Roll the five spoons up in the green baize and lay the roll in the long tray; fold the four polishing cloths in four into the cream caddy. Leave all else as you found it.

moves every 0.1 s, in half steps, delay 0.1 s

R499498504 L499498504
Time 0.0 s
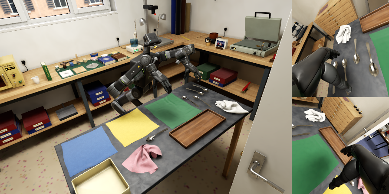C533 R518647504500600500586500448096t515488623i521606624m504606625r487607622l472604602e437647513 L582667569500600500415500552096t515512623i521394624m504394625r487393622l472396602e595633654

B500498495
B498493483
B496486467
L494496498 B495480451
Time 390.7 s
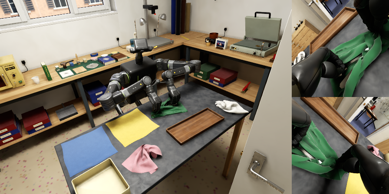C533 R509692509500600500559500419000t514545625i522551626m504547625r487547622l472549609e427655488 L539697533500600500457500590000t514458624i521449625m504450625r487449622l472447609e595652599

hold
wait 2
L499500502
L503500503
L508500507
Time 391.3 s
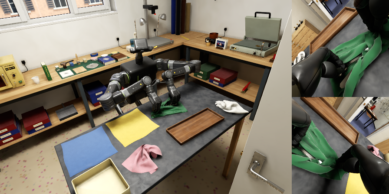C533 R509692509500600500559500419000t514545625i522551626m504547625r487547622l472549609e427655488 L539697533500600501457499590000t514458624i521449625m504450625r487449622l472447609e595652599

L514500509
L515498510
L515500510t501494498
L514500509
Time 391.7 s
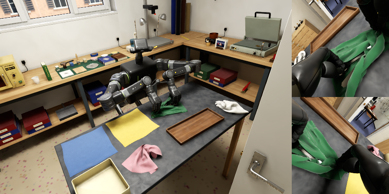C533 R508692509500600500559500419000t514545625i522551626m504547625r487547622l472549609e427655488 L542698534500600501457499590000t514457624i522449626m504450625r487450621l472447609e597652602

L514500509
L515500510
L515500510500502500500
L514500509t501497499i499503499
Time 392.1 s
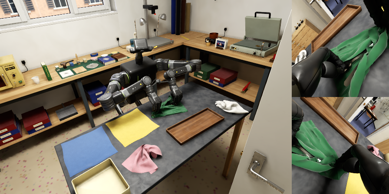C533 R508692509500600500559500419000t514545625i522551626m504547625r487547622l472549609e427655488 L545698536500600501457499590000t514458624i522449626m504451624r487449622l472447609e598653606

L515500510
L515500510
L516500508t501495498
L514500508t501493497i500505498
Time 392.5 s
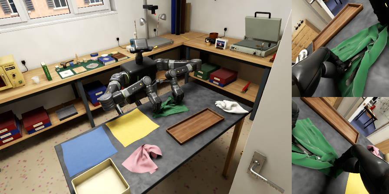C533 R508692509500600500559500419000t514545625i522551626m504547625r487547622l472549609e427655488 L547698537500600501458499591000t514458624i521449626m504451624r487449622l472447609e600653608

L514500509
L515500510t501493498
L515500510
L515500510
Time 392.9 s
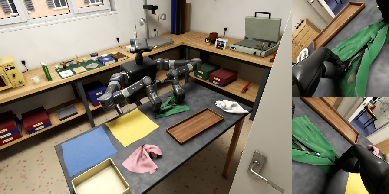C533 R509692509500600500559500419000t514545625i522551626m504547625r487547622l472549609e427655488 L550698538500600501458499591000t515458624i522449625m504451624r487449622l472447609e601653613

L515502510
L515502510
L515500510t501496499i499503499
L515500510m500499501
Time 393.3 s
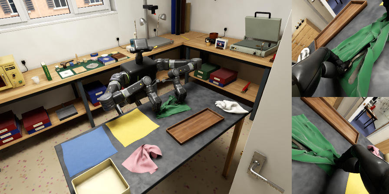C533 R509692509500600500559500419000t514545625i522551626m504547625r487547622l472549609e427655488 L553697540500600500458500591000t515458624i522449625m504452624r487449622l472447609e602654615

hold
L507502505t501493498i499505498m500500501
hold
hold
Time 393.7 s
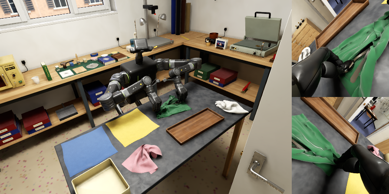C533 R509692509500600500559500419000t514545625i522551626m504547625r487547622l472549609e427655488 L555697541500600500458500591000t515458624i521448626m504452624r487449622l472447609e602654617

hold
Lt501494498
L499504502
hold
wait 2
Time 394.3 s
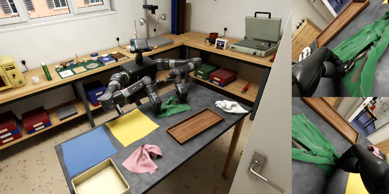C533 R509692509500600500559500419000t514545625i522551626m504547625r487547622l472549609e427655488 L555697540500600500458500591000t515457624i521448626m504452624r487449622l472447609e602654618

hold
hold
hold
hold
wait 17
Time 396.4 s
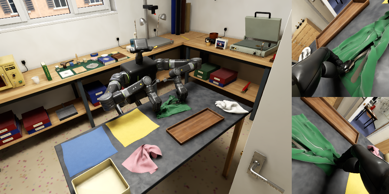C533 R509692509500600500559500419000t514545625i522551626m504547625r487547622l472549609e427655488 L555697540500600500458500591000t515457624i521448626m504452624r487449622l472447609e602654618

hold
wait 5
R499498502500498500500 L499502502
R499498502500494500500 L499498502
R497498501500486500500 L499492502
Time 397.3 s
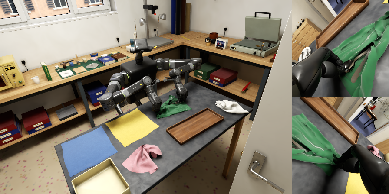C533 R509692509500600500560500420000t514545625i522551626m504547625r487547622l472549609e426655488 L555697541500600501458500591000t515458624i521448626m504452624r487449622l472447609e602654618

R497498501500480500500 L499486504497500501500
R497498501500474500500t506536481 L497480501t501495498i500504499
R499498502500472500500 L496476500t501496499m500500499
R499498502501470498500 L493474497
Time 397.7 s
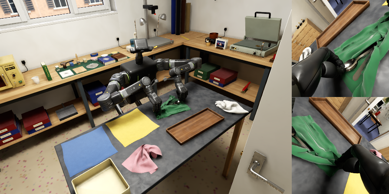C533 R509692509499600500570500429000t514546625i522551626m504547625r487547622l472549609e422656489 L555695541499600500458500591000t515458624i521448626m504451625r487449622l472447609e602653618

R499498502501470498500 L489474496t501495498
R498498499501470498500 L482476496t501494498m500501500
R497498501500470500500 L477476493i500505498
R499498502500472500500 L478476492t501494498
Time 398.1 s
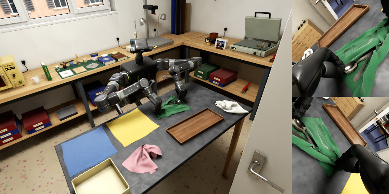C533 R509692509500600500582500443000t513546625i522551626m504547625r487547622l472549609e418657490 L553691540499600500458500591000t515457624i521448626m504450625r487449622l472447609e602651616

R499498502500476500500 L481480493t501497499i500503499m500501500
R499498502500482500500 L486486497
R499498502500488500500 L492490499
L496494500m500500499
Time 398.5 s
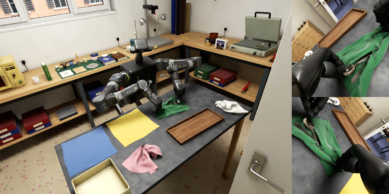C533 R508692509499600500590501457000t513546624i522551626m504547625r487547622l472549609e414658490 L549687538499600500458500591000t515458624i522448626m504451625r487449622l472447609e600648612

hold
L499498502
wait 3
Lt501497499i499501499m500500501
Lt500509502i500492502m500493503r501503498l501500500
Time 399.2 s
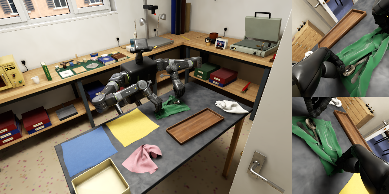C533 R509692509500600500591500459000t513546624i522551626m504547625r487547622l472549609e414658490 L549686538499600500458500591000t515458624i521448626m504450625r487449622l472447609e600648611

Lt500526503i502468503m499481504r503513485l505507495
Lt498546501i502456501m501456503r503517463l510517478
Lt501540499i502461498m502455500r502509454l507516460
Lt501531496m503468498r500497463l502506459
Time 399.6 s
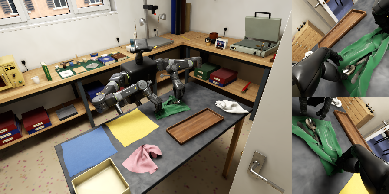C533 R509692509500600500591500459000t513546624i522551626m504547625r487547622l472549609e414658490 L549686538499600500458500591072t514497627i523407628m504412629r491466586l481464588e600648611

Lt501516496i500487496m502486497r499494481l498497473
Lm501491498
Lr500499497l500499497
Lm500496499l500500498
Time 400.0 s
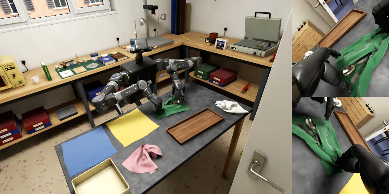C533 R509692509500600500591500459000t513546624i522551626m504547625r487547622l472549609e414658490 L549686538499600500458500591096t515512623i523399626m506395626r490460567l479461561e600648611

Ll500500499
hold
hold
hold
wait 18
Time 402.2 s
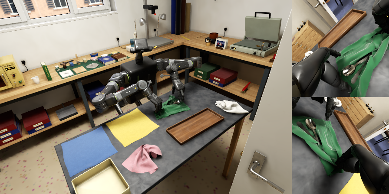C533 R509692509500600500591500459000t513546624i522551626m504547625r487547622l472549609e414658490 L549686538499600500458500591096t515512623i523399626m506394626r490460566l479461560e600648611

hold
hold
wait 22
L499500502t500491502i501501500m500503500
L499502502t500486502i501507500m500509500
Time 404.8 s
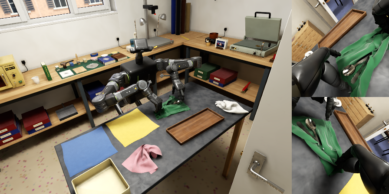C533 R509692509500600500591500459000t513546624i522551626m504547625r487547622l472549609e414658490 L549686538499600500458500591096t515512623i523398626m506394626r490460566l479461560e600648611

L500508500500498500500t500484502i501509500m500511500
L500512500t500488500m500511500
L500516500500496500500t500491500i500507499m500511500
L500516500t500491500i500509500m500512500
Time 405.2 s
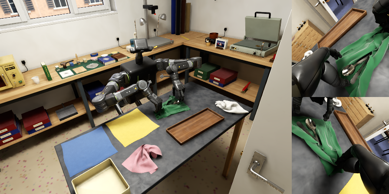C533 R509692509500600500591500459000t513546624i522551626m504547625r487547622l472549609e414658490 L549688538499600500457500590075t515496625i524408626m506405626r490460566l479461560e600649611

L501516498500496500500t500495500i500510500m500512500
L501514498i500510500m500510500e499500497
L500510500t500498500i500504500m500505500e497498497
L499506502t500498500i500504500m500503500
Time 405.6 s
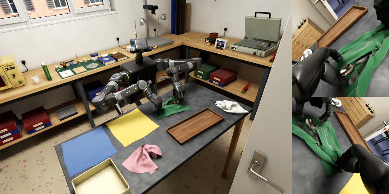C533 R509692509500600500591501459000t513546624i522551626m504547625r487547622l472549609e414658490 L549692537499600500455500589055t515489625i524418626m506419626r490460566l479461560e600650610

Lt500497500
Lt500497500
Li500502499m500502499
Lt500494499i499504499m500504499r500500497l500500498
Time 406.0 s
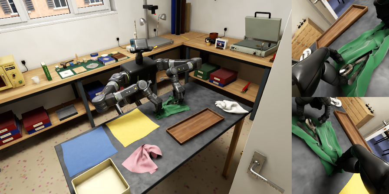C533 R509692509500600500591500459000t513546624i522551626m504547625r487547622l472549609e414658490 L549693537499600500455500589049t515486625i524422626m506422626r490460566l479461560e600650610

Lt500499500i500499500m501500500r499500500l501500500
Li500498500m500499500
Lr500500501l500500501
Lm500499500
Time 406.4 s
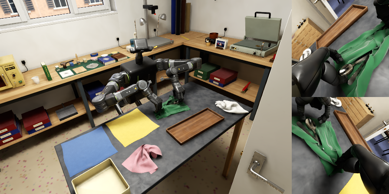C533 R509692509500600500591500459000t513546624i522551626m504547625r487547622l472549609e414658490 L549693537499600500455500589047t515484625i524422625m506422625r490460566l479461560e600650610

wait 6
L499500502
hold
L499504502
L499506502
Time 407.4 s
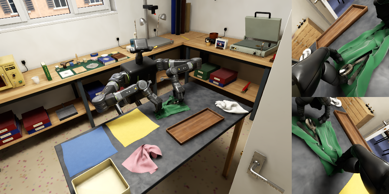C533 R509692509500600500591500459000t513546624i522551626m504547625r487547622l472549609e414658490 L549693537499600500455500589047t515485625i524422625m506422625r490460566l478461560e600651610

L499510502
L499510502
L499512502
L499512502
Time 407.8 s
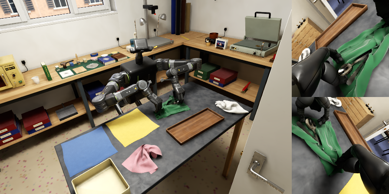C533 R509692509500600500591500459000t513546624i522551626m504547625r487547622l472549609e414658490 L549695537499600500455500589047t515485625i524422625m506422625r490460566l478461560e600652610

L499510502
L499510502
L499510502
L499510502
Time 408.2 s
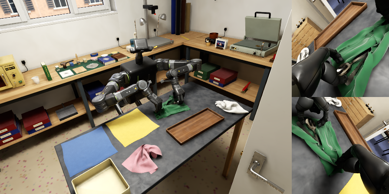C533 R509692509500600500591500459000t513546624i522551626m504547625r487547622l472549609e414658490 L549698537499600500455500589047t515484625i524422625m506422625r490460566l478461560e600654610

L499508502
L499508502
Lt500500499
hold
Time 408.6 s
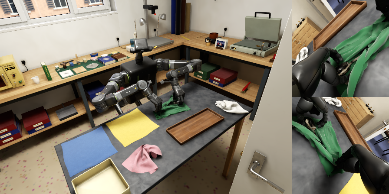C533 R509692509500600500591500459000t513546624i522551626m504547625r487547622l472549609e414658490 L549699537499600500455500589047t515484625i524422625m506422625r490460566l478461560e600654610

L499496502
L499496502t501500500
hold
hold
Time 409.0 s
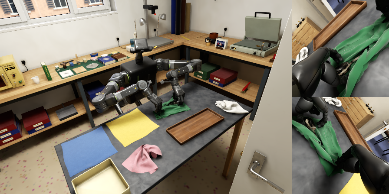C533 R509692509500600500591501459000t513546624i522551626m504547625r487547622l472549609e414658490 L549699537499600500455500589047t515484624i524422625m506422625r490460566l478461560e600654610

hold
hold
Lt500501501
Lt500496500i500504500m500504500
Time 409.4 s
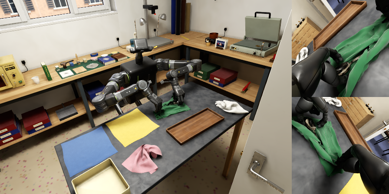C533 R509692509500600500591500459000t513546624i522551626m504547625r487547622l472549609e414658490 L549699537499600500455500589047t515484624i524422625m506422625r490460566l478461560e600654610

Li500505500m500505500
Lt500495500
Lt500496500i500504500m500505500
Lt500496500i500504500m500505500
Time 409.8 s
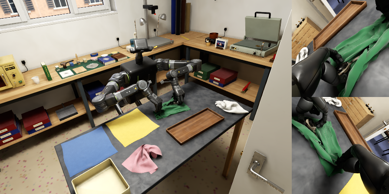C533 R509692509500600500591500459000t513546624i522551626m504547625r487547622l472549609e414658490 L549699537499600500455500589039t515480624i524427625m506427625r490460566l478461560e600654610

Lt500496500i500504500m500505500
Lt500501500i500504500m500505500
Li500504500m500505500
Li500505500m500505500
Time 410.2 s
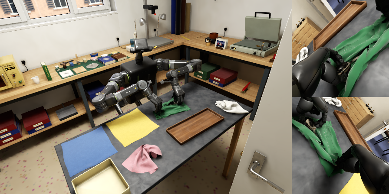C533 R509692509500600500591500459000t513546624i522551626m504547625r487547622l472549609e414658490 L549699537499600500455500589034t515480624i524430625m506432626r490460566l478461560e600654610

Li500505500m500506500
Li500505500m500506500
Li500506500m500501499
Li500507500
